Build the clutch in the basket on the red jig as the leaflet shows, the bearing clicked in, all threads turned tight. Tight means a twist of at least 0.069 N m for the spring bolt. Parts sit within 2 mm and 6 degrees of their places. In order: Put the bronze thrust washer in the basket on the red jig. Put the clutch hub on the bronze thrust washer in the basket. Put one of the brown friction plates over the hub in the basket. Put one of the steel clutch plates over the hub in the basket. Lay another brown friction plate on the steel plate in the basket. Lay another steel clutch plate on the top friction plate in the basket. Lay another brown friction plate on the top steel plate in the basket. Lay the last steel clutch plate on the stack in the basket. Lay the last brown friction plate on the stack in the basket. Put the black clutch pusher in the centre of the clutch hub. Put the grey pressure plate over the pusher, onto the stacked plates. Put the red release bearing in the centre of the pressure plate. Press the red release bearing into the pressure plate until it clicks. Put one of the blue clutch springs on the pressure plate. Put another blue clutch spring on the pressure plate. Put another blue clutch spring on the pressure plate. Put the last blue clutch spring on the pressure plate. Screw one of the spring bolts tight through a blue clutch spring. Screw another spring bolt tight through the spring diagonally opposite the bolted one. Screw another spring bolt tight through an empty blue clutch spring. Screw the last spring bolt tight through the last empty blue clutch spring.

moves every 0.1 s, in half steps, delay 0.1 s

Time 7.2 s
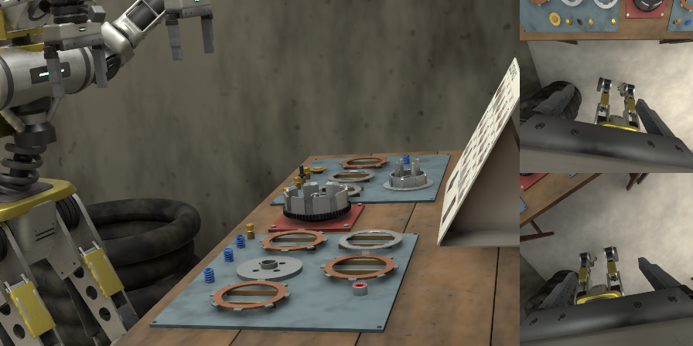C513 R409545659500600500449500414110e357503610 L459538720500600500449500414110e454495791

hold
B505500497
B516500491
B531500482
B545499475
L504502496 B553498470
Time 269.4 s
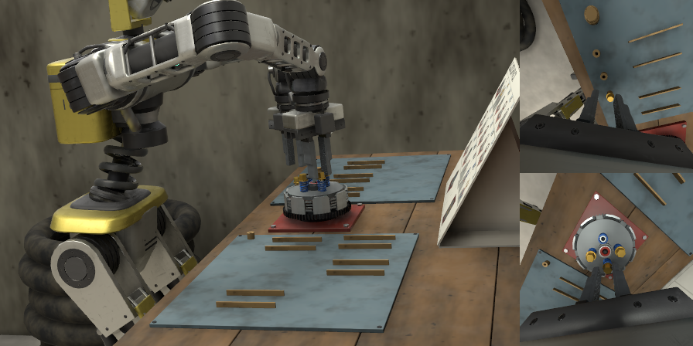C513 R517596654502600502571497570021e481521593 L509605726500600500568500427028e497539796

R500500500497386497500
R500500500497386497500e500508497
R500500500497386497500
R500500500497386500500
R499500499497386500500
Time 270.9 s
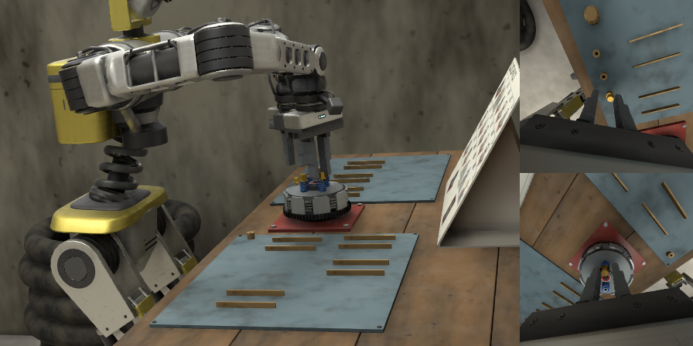C513 R517596654503600502439503421021e481528591 L509605726500600500568500427028e497539796

R500500500497386497500
R500500500497386497500
R500500500496394499500
R500500500497434500500
R500500500500478500494
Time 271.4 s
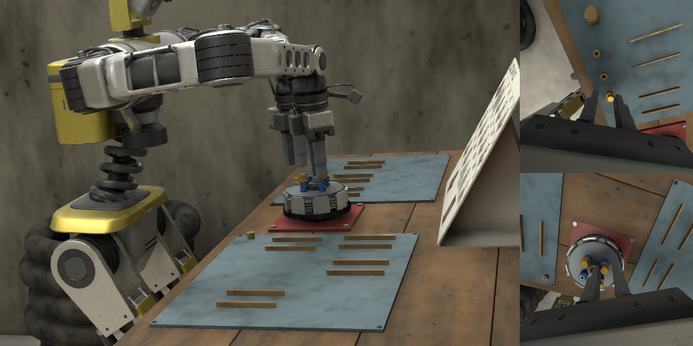C513 R517596654503600501535500406021e481530591 L509605726500600500568500427028e497539796

hold
R500500500500500500500
R501500499500500500494
hold
R501500499500500500496
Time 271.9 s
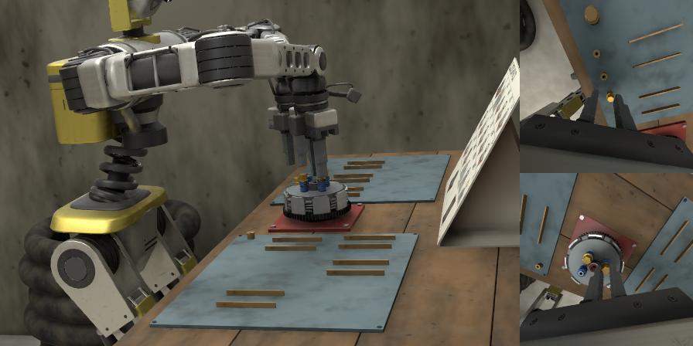C513 R517596654503600502539501408012e481531591 L509605726500600500568500427028e497539796

R501500499500508500500
R500500497500550500496e500488503
R500500497501592501500
R500500497503612503500
R501500496503616503500
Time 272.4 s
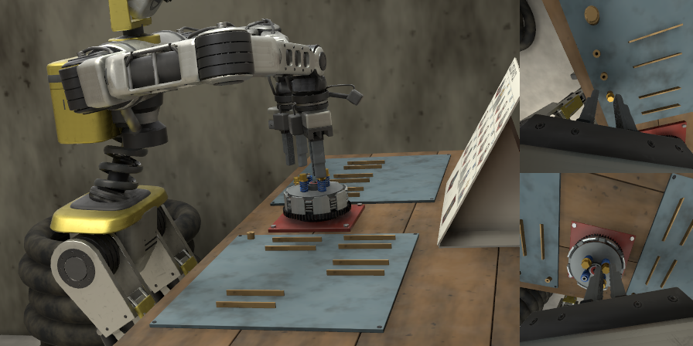C513 R517596654502600502494502400012e481529591 L509605726500600500568500427028e497539796

R501500496501616501500
R501500496501616501500
R500500494501616501500e499486501
R500500494501618501500
R500500494501618501500
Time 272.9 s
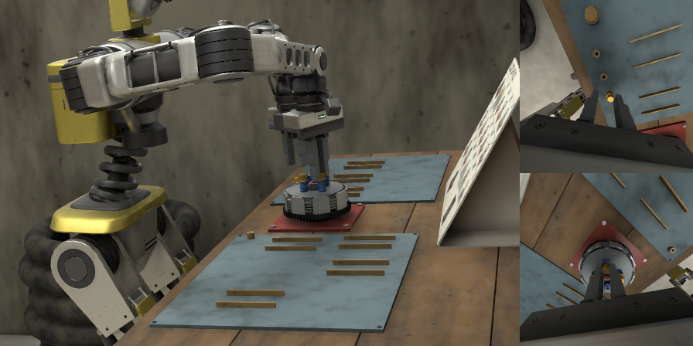C513 R517596655503600502409503459012e481527591 L509605726500600500568500427028e497539796

R500502494500616503500
R498502493500616503500
R498502493500616503500e499482504
R497502494501616501500
R497502494500616503500
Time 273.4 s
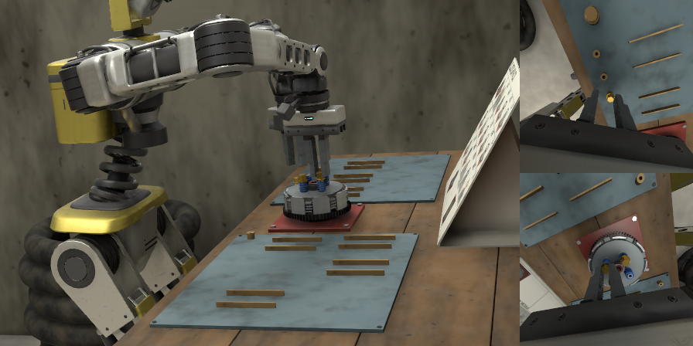C513 R518596654503600502422501562012e481524592 L509606726500600500568500427028e497539796

R496502496501616504500
R496502496501616504500
R497502497500616503500
R497502497500616503500
R496502499501616501500e499484504
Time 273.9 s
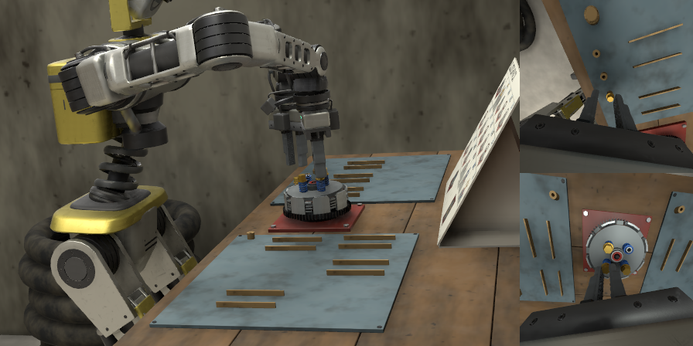C513 R518596654503600502519498598012e481522593 L509605726500600500568500427028e497539796

R496502499503616503500
R497502500503616503500
R497502500503616503500
R497502500503614503500e499480510
R499502499503606503500
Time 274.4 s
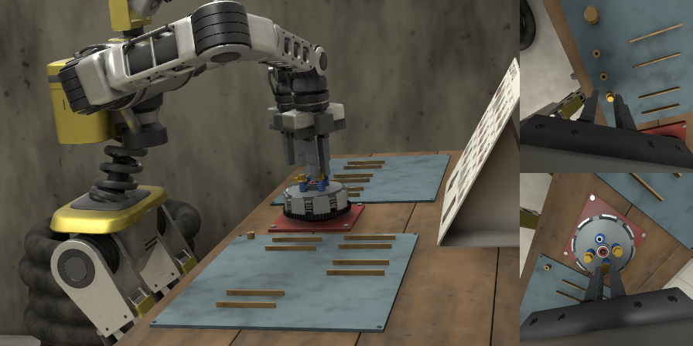C513 R517596654503600502596497527012e480518594 L509605726500600500568500427028e497539796

R500502500501566501500
R500502500500522500500
hold
hold
R499500499500500500510
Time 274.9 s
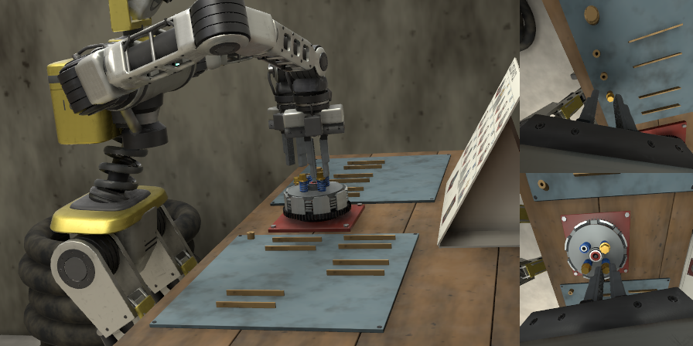C513 R517596654502600501599498488012e480517595 L509605726500600500568500427028e497539796

R499500499500500500509
hold
hold
R501500501499474499500
R500500500499428499500
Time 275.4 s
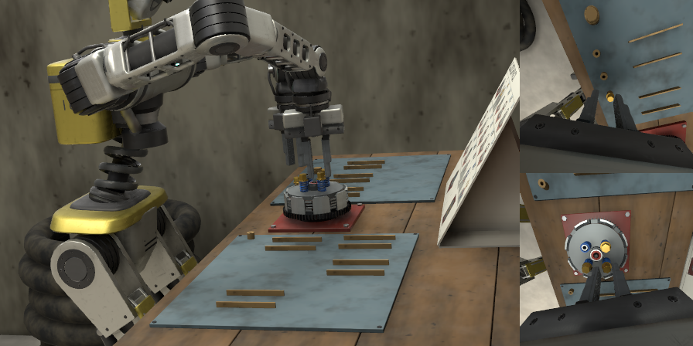C513 R517596654503600501600498495021e480517595 L509605726500600500568500427028e497539796

R500500500499396499500
R500500500497386497500
R500500500497386497500
R499500501496386499500
R500500500496386499500e501508499
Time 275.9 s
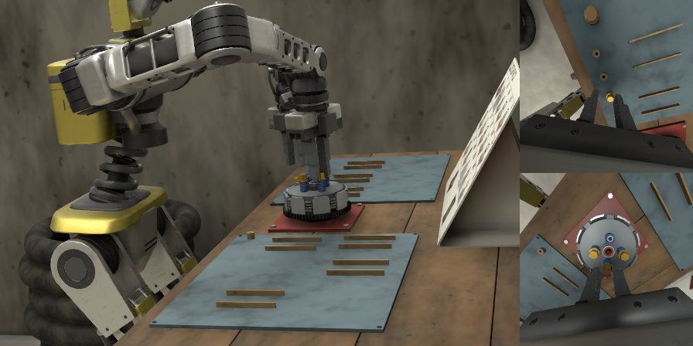C513 R517596654503600501554498584021e481522593 L509605726500600500568500427028e497539796

R500500500499386499500
R500502500499386499500
R500500500497386497500
R500500500496386499500
R500500500496386499500e500504497
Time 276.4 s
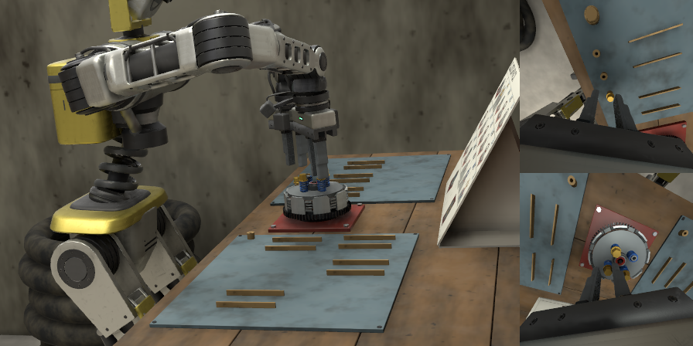C513 R517596654502600501451500587021e481525592 L509605726500600500568500427028e497539796

R500500500497386497500
R500500500497386497500
R500500500497386500500
R500500500497386500500
R500500500499386499500e500502500
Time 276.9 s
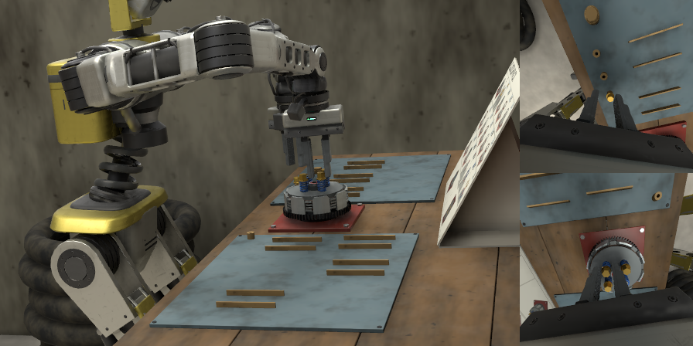C513 R517596654502600501400502496021e481527591 L509605726500600500568500427028e497539796

R500500500497386497500
R500500500497386497500
R500500500496386499500
R500500500496386499500
R499500501497384500500
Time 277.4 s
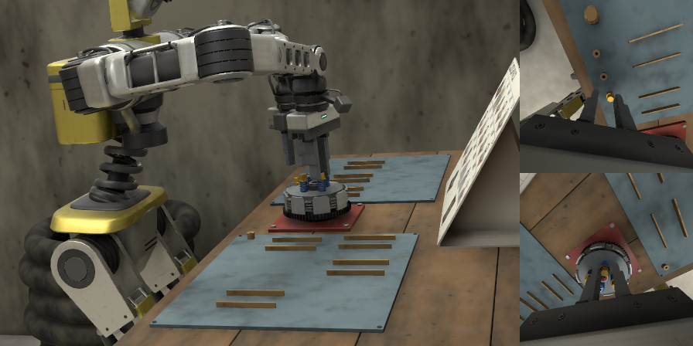C513 R517596654503600501457502410021e481529591 L509605726500600500568500427028e497539796

R500500500499384499500
R501500499497386497500e500500500
R500500500497412500500
R500500500497458500500
R500502500500490500494
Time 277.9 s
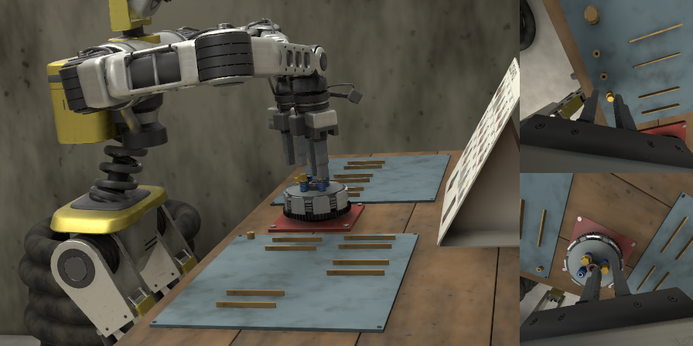C513 R517596654502600501539500408021e481530591 L509605726500600500568500427028e497539796

hold
R500500500500502500494
hold
R500500497500500500495
hold
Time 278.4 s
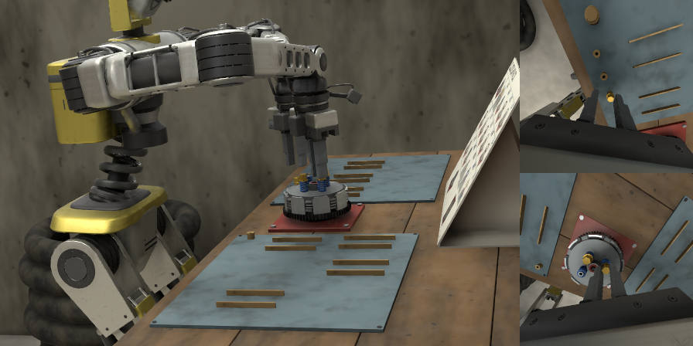C513 R517596654502600502539501408012e481530591 L509605726500600500568500427028e497539796

R500500497500526500496
R500500497501574501500
R500500497501604501500
R501500496501614501500
R501500496501616501500e500490503
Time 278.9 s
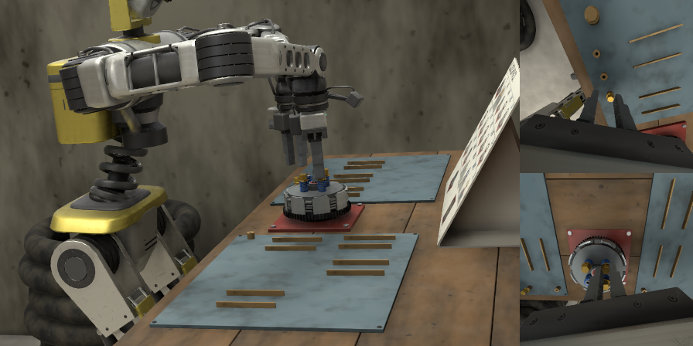C513 R517596654502600502473502404012e481530591 L509605726500600500568500427028e497539796

R501500496501618501500
R501500496501618501500
R500500494501616501500
R500500494503616500500e499488501
R500500494501616501500
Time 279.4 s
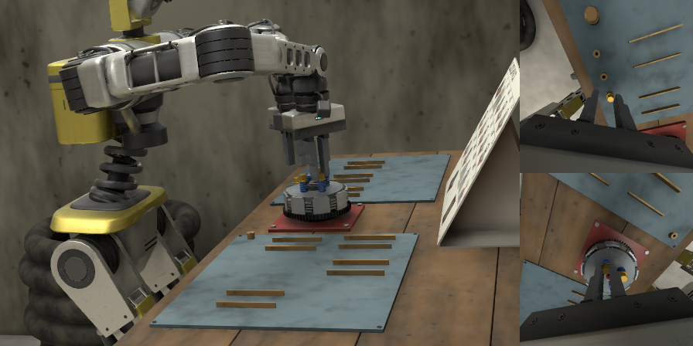C513 R517596655503600502402503480012e481527592 L509605726500600500568500427028e497539796

R500500494501616501500
R500500494501616501500
R497500494501616501500e499488501
R497500494500618503500
R499502496501618504500
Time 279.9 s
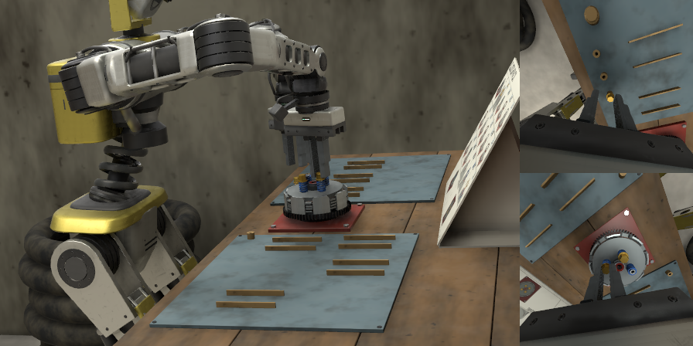C513 R518596654503600502437500578012e481525592 L509605726500600500568500427028e497539796

R499502496503616503500e499484504
R497502497501616501500
R497502497500616503500
R497502497501616504500
R497502497503616503500
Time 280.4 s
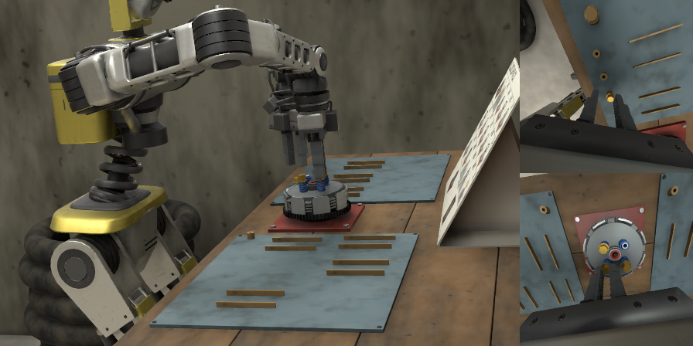C513 R518596654503600502540497592012e481522593 L509605726500600500568500427028e497539796

R497502500501616501500
R497502500501614501500
R497502500503614503500e499482507
R499502499503614503500
R500500500503588503500
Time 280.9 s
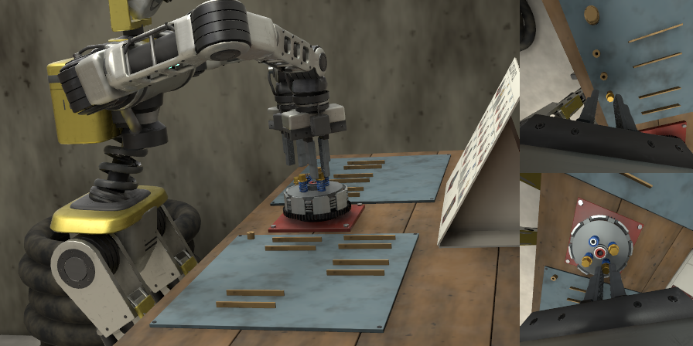C513 R517596654503600501600497506012e481518595 L509605726500600500568500427028e497539796

R500500500501542501500
hold
hold
R500500500500500500510
R500500500500500500509
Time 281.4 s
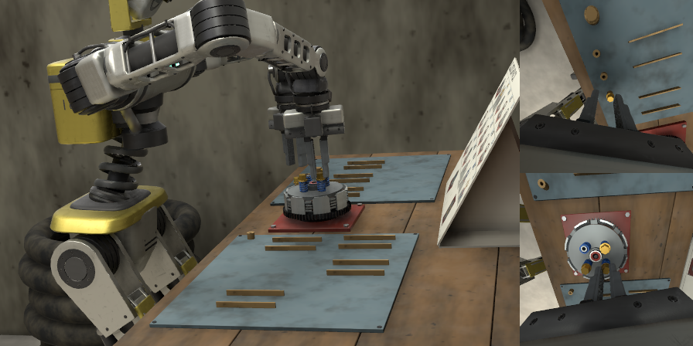C513 R517596654502600501599498488017e481518595 L509605726500600500568500427028e497539796

hold
hold
R500500500501492499500
R500500500499452499500
R500500500497408497500
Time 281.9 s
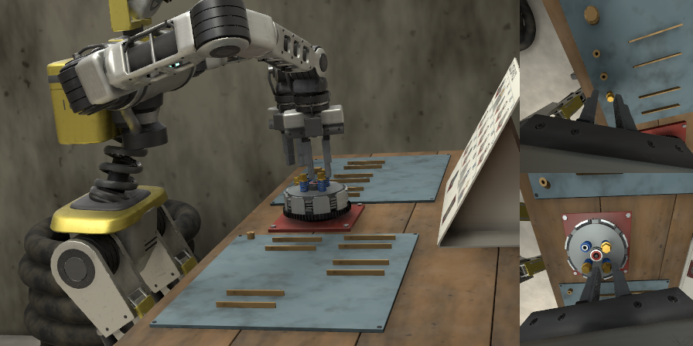C513 R517596654502600501600498503021e481518595 L509605726500600500568500427028e497539796

R500500500497390497500
R500500500496386499500
R500500500496386499500e501508499
R500500500499386499500
R500500500499386499500
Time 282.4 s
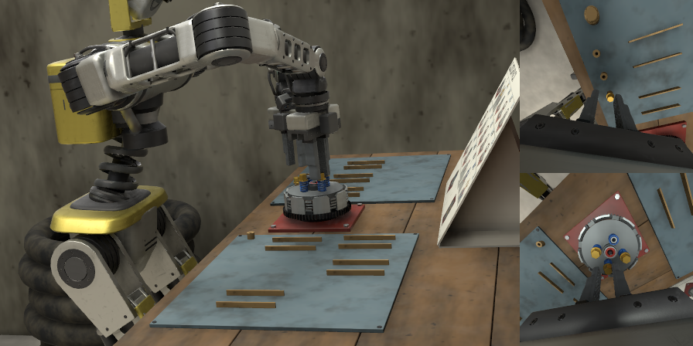C513 R517596654503600502545497589021e481522593 L509605726500600500568500427028e497539796

R500500500496386499500
R500500500496386499500
R500500500499386499500
R499502499499386499500e499506496
R500500500497386497500
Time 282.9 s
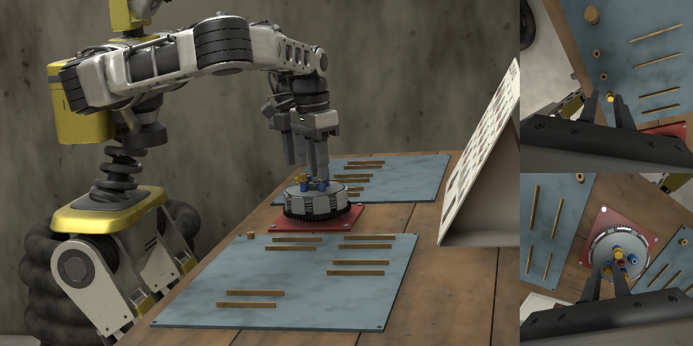C513 R517597654502600502441500581021e481525592 L509605726500600500568500427028e497539796

R501498501497386497500
R500500500497386497500
R499502499496386499500
R500500500497386500500e501502501
R501500501497386500500
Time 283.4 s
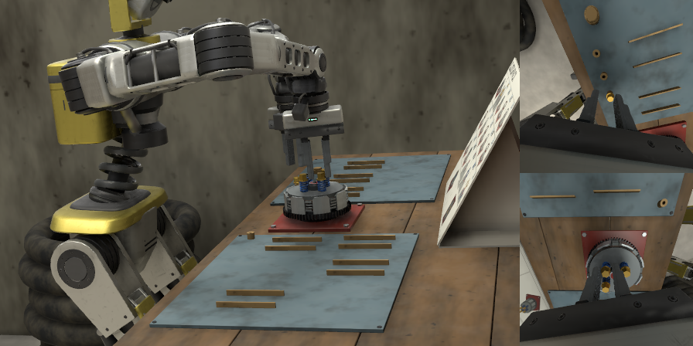C513 R517596654502600501401502486021e481527592 L509605726500600500568500427028e497539796

R500500500497386497500
R500500500497384497500
R500500500497384500500
R500500500497386500500
R500500500497386497500e500500500
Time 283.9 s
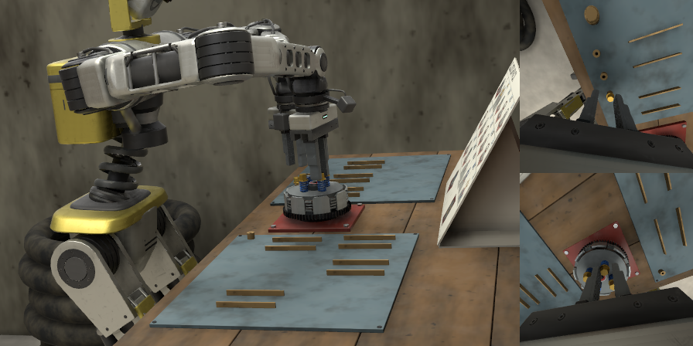C513 R517596654502600501468502405021e481530591 L509605726500600500568500427028e497539796

R499500499497386497500
R500500500497394497500
R500500500499434499500
R500500500499478501494
hold
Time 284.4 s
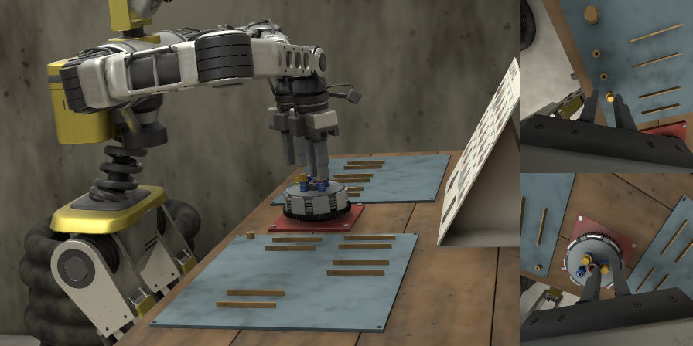C513 R517596654503600501539500408017e481530591 L509605726500600500568500427028e497539796

R500500500500500500494
hold
R501500499500502500496
hold
R500500497500508500496
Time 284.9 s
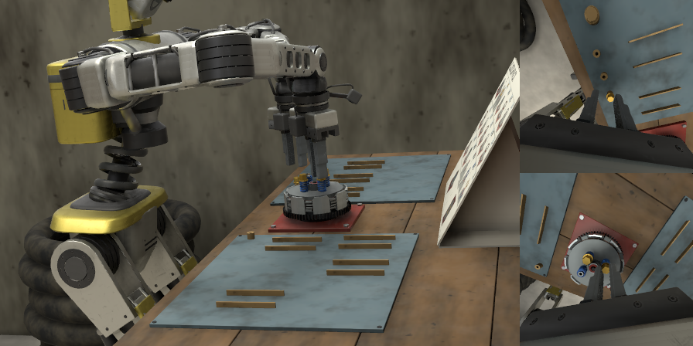C513 R517596654502600502539501408012e481530591 L509605726500600500568500427028e497539796

R500500497500548500500
R500500497501592501500
R501500496501612501500
R501500496501616501500e500488503
R501500496501616501500
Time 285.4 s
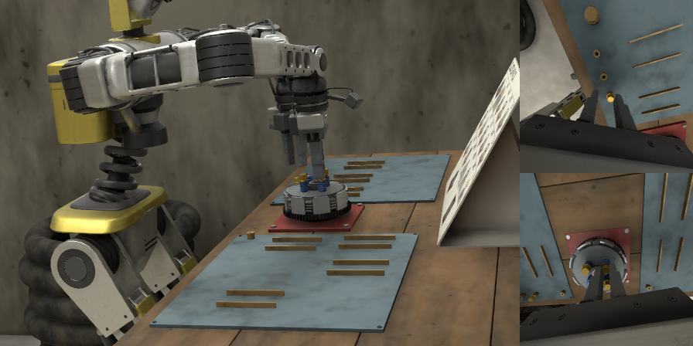C513 R517596654502600502462502407012e481529591 L509605726500600500568500427028e497539796

R501500496501616501500
R500500494501616501500
R500500494501618501500
R500500494501618501500e499488501
R498500493501616501500
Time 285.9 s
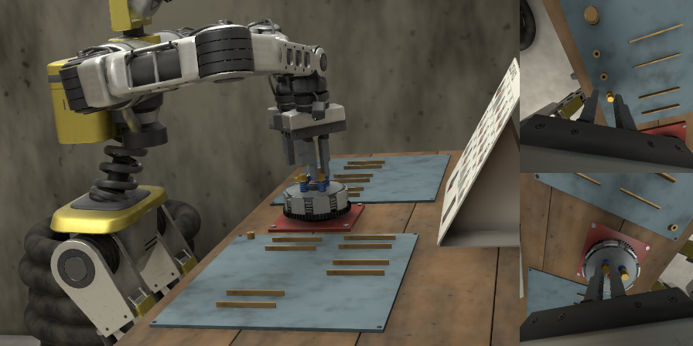C513 R517596655502600502400503491012e481528592 L509606726500600500568500427028e497539796

R498502493501616501500
R498502493500616503500
R497502494501616504500e500484506
R497502494500616503500
R496502496500616503500
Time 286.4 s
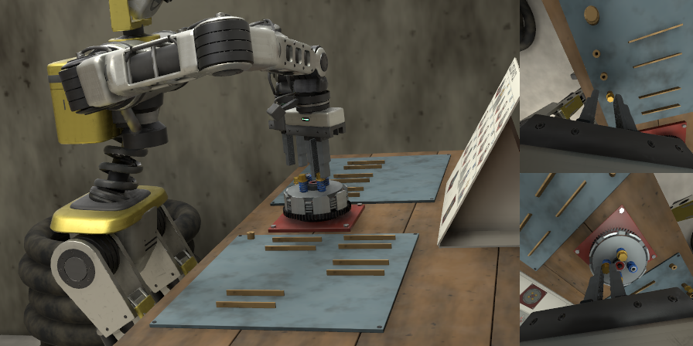C513 R518596654503600502446500584012e481525592 L509605726500600500568500427028e497539796

R496502496501616501500
R497502497503616503500
R497502497501616504500
R496502499501616504500
R496502499503616503500e500482508
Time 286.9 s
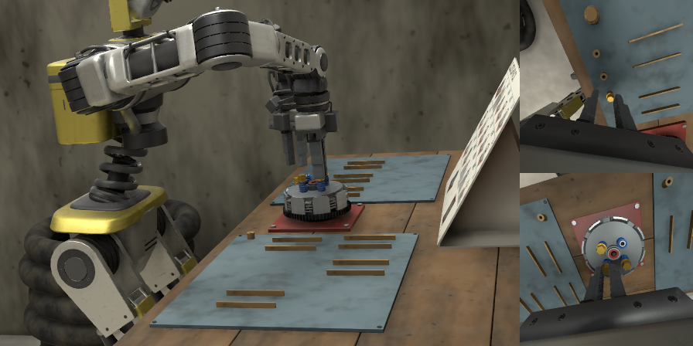C513 R518596654503600502550497587012e481523593 L509605726500600500568500427028e497539796

R497502500501616501500
R497502500503616503500
R497502500503614503500
R499502499503606503500
R500502500501566501500
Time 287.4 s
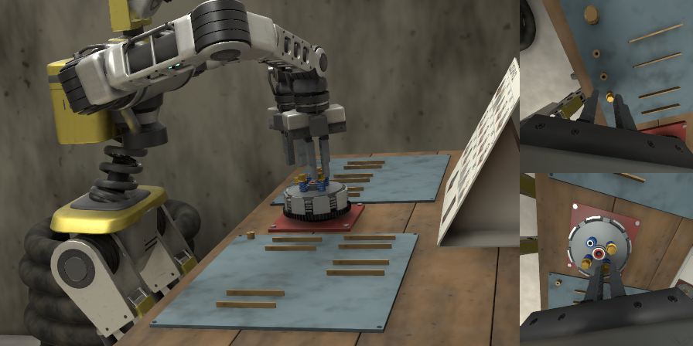C513 R517597654502600502600498497012e481518594 L509605726500600500568500427028e497539796

R500502500500522500500
hold
hold
R499500499500500500510
R499500499500500500509
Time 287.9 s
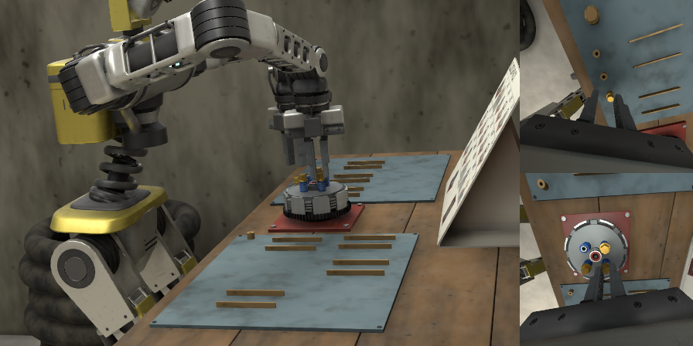C513 R517597654502600501599498487022e481518595 L509605726500600500568500427028e497539796

R500500500
R501500501
R501500501499474499500
R500500500499428499500
R500500500499396499500
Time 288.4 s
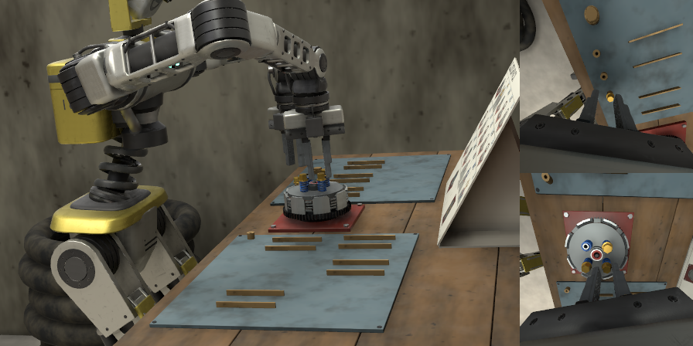C513 R517597654502600501599497513021e481519594 L509605726500600500568500427028e497539796

R500500500497388497500
R500500500497386497500
R500500500496386499500e501506499
R500500500496386499500
R500500500496386499500
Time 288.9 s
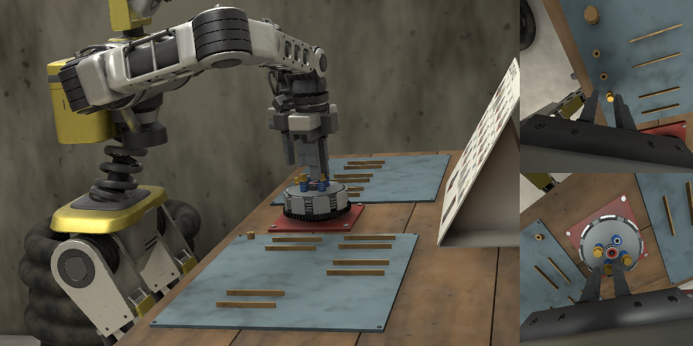C513 R517597654503600501535498594021e481522593 L509605726500600500568500427028e497538796

R500500500499386499500
R500500500499386499500
R500500500497386497500
R500500500497384497500e500504500
R500500500496384499500
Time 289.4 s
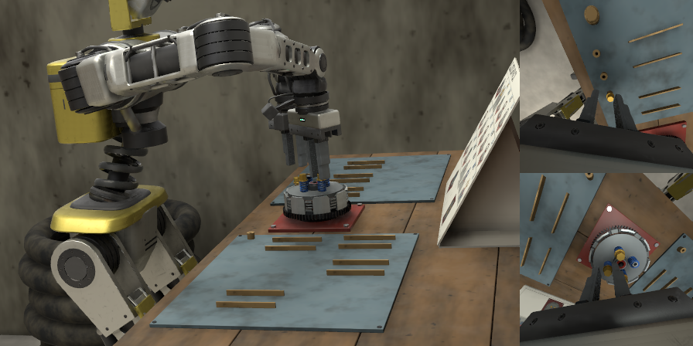C513 R517597654503600502433501574021e481525592 L509605726500600500568500427028e497539796

R500500500496386499500
R500500500497386500500
R500500500499386499500
R500500500499386499500
R500500500496386499500e501502501
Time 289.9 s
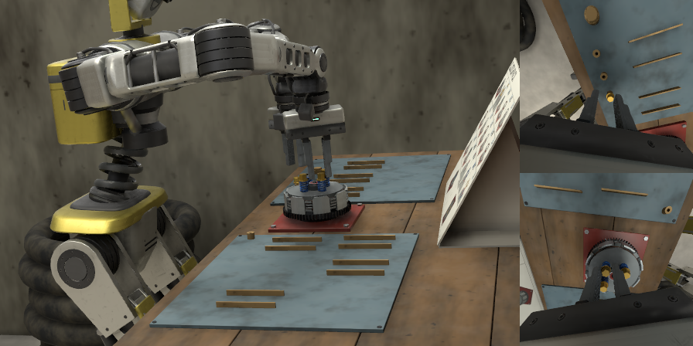C513 R517597654502600502403503474021e481528591 L509605726500600500568500427028e497539796

R500500500497386497500
R500500500499386499500
R500502500497386500500
R500500500496386499500
R500500500497386497500e500500500
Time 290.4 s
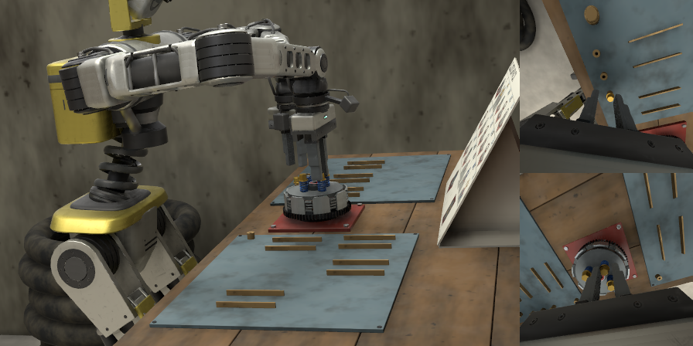C513 R517597654502600501478502402021e481530591 L509605726500600500568500427028e497539796

R500500500497386497500
R500500500499412499500
R500500500500458500500
R500500500500490500494
hold
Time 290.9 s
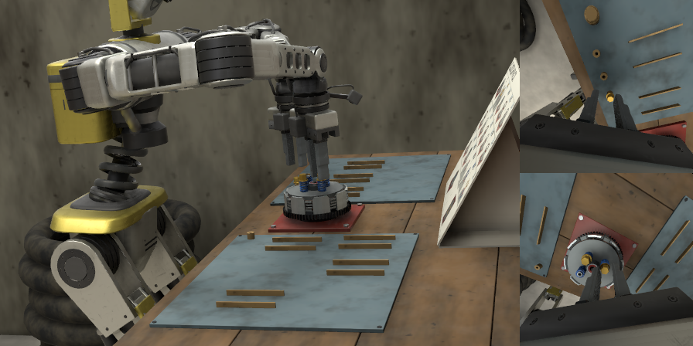C513 R517597654502600502539501408015e481531591 L509605726500600500568500427028e497539796

R501500499499500499494
R500500497
hold
R500500497499502501500
R500500497500526503496
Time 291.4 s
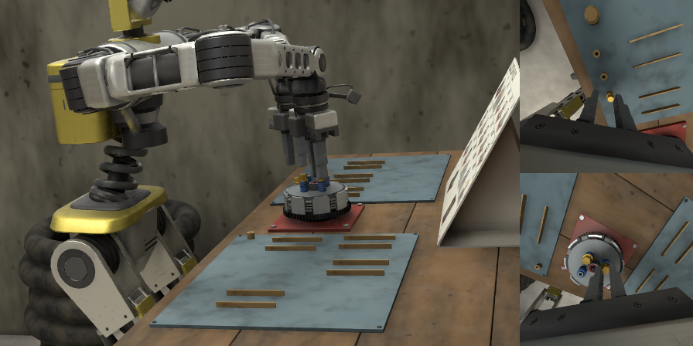C513 R517597654503600502539500408012e481530591 L509605726500600500568500427028e497539796

R500500497501572501500
R500500497501602501500
R501500496501612501500e500488503
R501500496501614501500
R501500496501614501500
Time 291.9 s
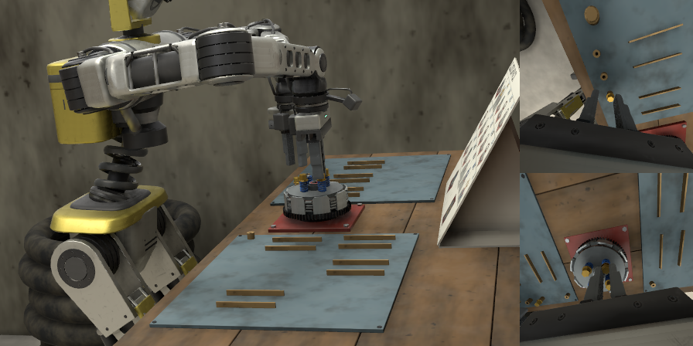C513 R517597655502600502455503411012e481529591 L509605726500600500568500427028e497539796

R500500494501614501500
R500500494501614501500
R500500494501614501500e499488501
R500500494501614501500
R498500493501614501500
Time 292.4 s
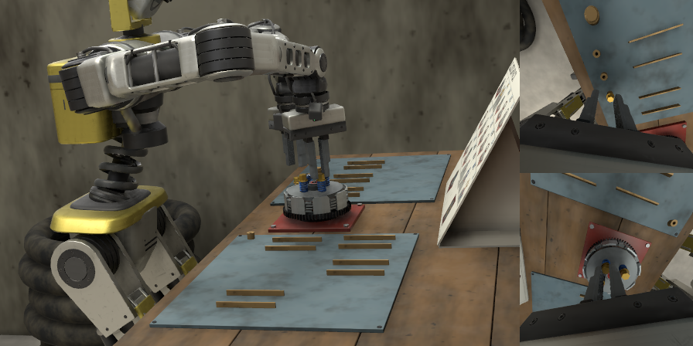C513 R517597655503600502400503497012e481527592 L509606726500600500568500427028e497539796

R498500493501614501500
R498502493501614504500
R497502494501614504500e502486507
R497502494500614503500
R496502496500612503500
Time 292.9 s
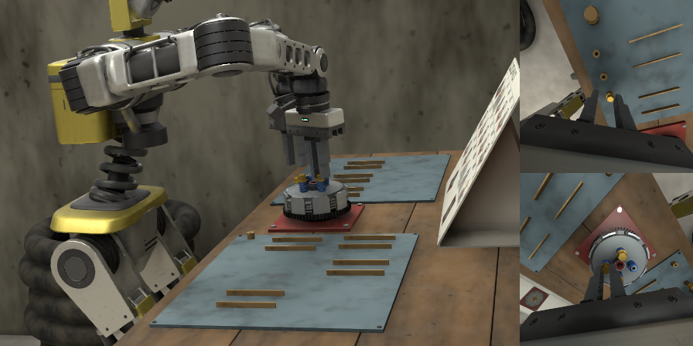C513 R518597654503600502449499586012e481525592 L509605726500600500568500427028e497539796

R496502496500612503500
R497502497501614504500
R497502497501614504500
R497502497501614501500e499484504
R496502499501614501500
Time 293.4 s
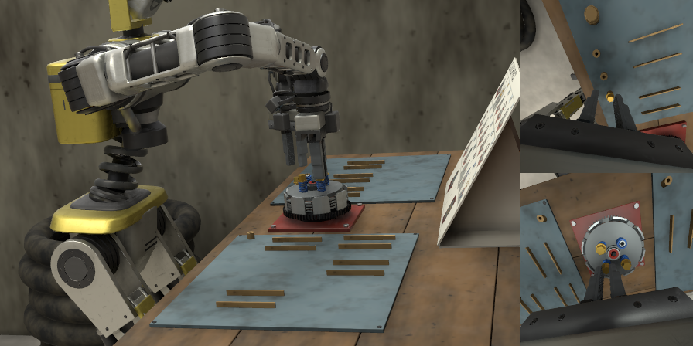C513 R518597654503600502550497586012e481522593 L509605726500600500568500427028e497539796

R497502500503612503500
R497502500503612503500
R497502500503614503500
R499502499503588503500e499484507
R499500499501544501504
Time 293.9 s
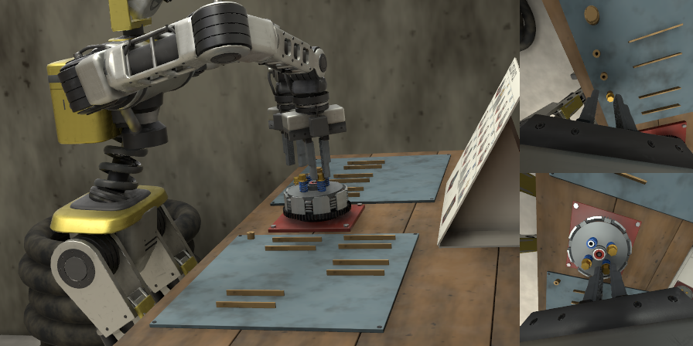C513 R517597654503600502600497506014e481519594 L509605726500600500568500427028e497539796

hold
hold
hold
hold
R499500499499500501510 L497504483
R499500499499500501507 L494508469
